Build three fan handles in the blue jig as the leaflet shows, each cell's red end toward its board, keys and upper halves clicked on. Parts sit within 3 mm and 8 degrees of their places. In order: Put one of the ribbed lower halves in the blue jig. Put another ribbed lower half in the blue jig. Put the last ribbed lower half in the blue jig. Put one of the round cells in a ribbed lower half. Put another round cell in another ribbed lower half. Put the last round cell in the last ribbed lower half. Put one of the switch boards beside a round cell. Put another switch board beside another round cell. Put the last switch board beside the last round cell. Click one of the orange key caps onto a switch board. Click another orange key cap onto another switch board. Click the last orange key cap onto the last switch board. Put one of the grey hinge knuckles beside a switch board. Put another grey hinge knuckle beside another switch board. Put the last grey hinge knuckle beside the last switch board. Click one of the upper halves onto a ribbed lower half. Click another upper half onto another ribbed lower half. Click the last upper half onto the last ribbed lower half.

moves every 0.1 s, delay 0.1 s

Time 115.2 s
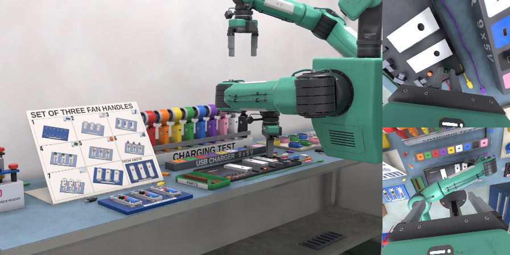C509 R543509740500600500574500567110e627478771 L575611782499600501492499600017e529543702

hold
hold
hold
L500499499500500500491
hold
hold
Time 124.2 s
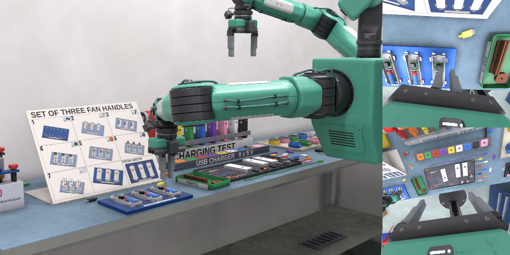C509 R543509740500600500574500567110e627479771 L480602659498600500589501545017e495535567

Re498501499 L540499530500533499500e486497527
L542499532500535499500
L542498532500535500500
L542499531500535500500
L542499530500535500500
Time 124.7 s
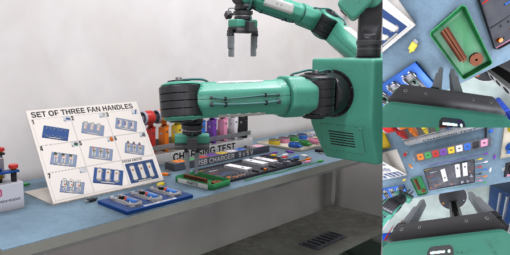C509 R543509740500600500574500567110e627479771 L502602676499600500598501482017e488534584

L542499531501535499500e487498543
L541499531501533499500e490498545
L539500529500529500500e492499548
L536502526500525500500e494501545
L529505521500519500500
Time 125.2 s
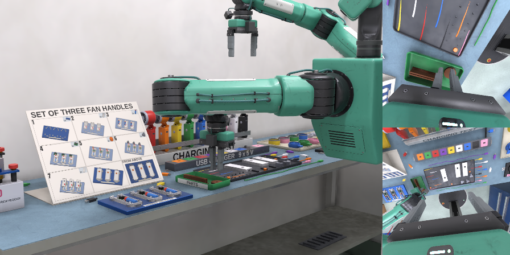C509 R543509740500600500574500567110e627478771 L520603691499600500577501436017e482533607

L523508516500513500500
L516508511501507500500
L510506507501503500500
L505503503
L502501501500500500500
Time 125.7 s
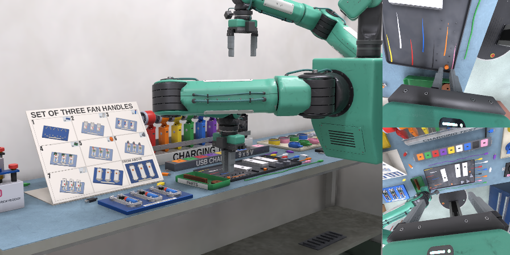C509 R543509740500600500574500567110e627478771 L527607697499600501568501427017e482536617

hold
hold
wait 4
L501503500
L501507500
L502508499
